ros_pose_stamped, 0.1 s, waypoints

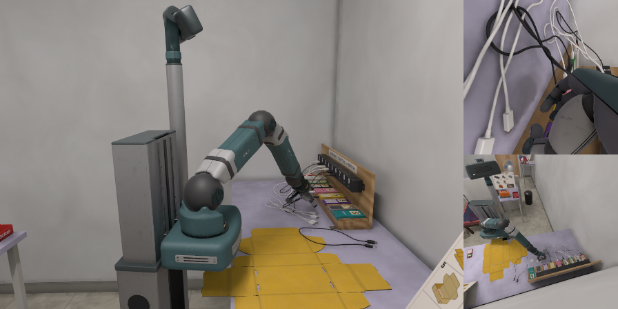R 443 605 38, 64 11 -76, -17 99 0, 11, tips 17 29 107, 17 66 107, 6 44 74. Base. Camera 264 -845 580, -14 97 -20, 99 14 -3
pose: {position: {x: 0.4432, y: 0.6051, z: 0.0380}, orientation: {x: -0.081, y: 0.936, z: 0.028, w: 0.343}}
gripper: {position: 0.0110}
thumb: {thumb_x: 0.0171, thumb_y: 0.0287, thumb_z: 0.1067}
index: {index_x: 0.0174, index_y: 0.0658, index_z: 0.1073}
middle: {middle_x: 0.0061, middle_y: 0.0437, middle_z: 0.0744}
base: {forward: 0.0000, left: 0.0000, turn_left: 0.000}

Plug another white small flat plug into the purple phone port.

pose: {position: {x: 0.4422, y: 0.5952, z: 0.0108}, orientation: {x: -0.083, y: 0.937, z: 0.029, w: 0.339}}
gripper: {position: 0.0120}
thumb: {thumb_x: 0.0170, thumb_y: 0.0287, thumb_z: 0.1067}
index: {index_x: 0.0174, index_y: 0.0657, index_z: 0.1073}
middle: {middle_x: 0.0060, middle_y: 0.0431, middle_z: 0.0745}
base: {forward: 0.0001, left: 0.0000, turn_left: 0.000}
